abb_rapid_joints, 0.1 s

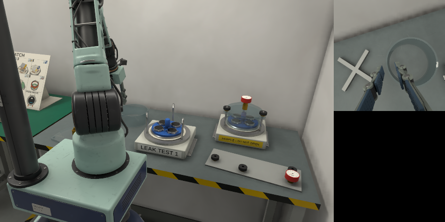R joints -35 35 -12 101 -7 25 34, 586 219 961, 38 0 -93, -3 -100 -1, 31. Torso joints 394. Base. Camera -475 -323 1437, 87 25 -41, 29 -96 3
MoveAbsJ [-35.0,34.9,-11.9,101.1,-6.7,24.8,33.6], vmax, fine, tool0;
g_MoveTo 31.1;
Set_torso [393.9];
Set_base [0.0,0.0,0.0];

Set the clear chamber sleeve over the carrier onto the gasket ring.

MoveAbsJ [-35.8,35.9,-12.1,100.0,-7.5,23.9,33.5], vmax, fine, tool0;
Set_base [-0.1,-0.1,0.0];
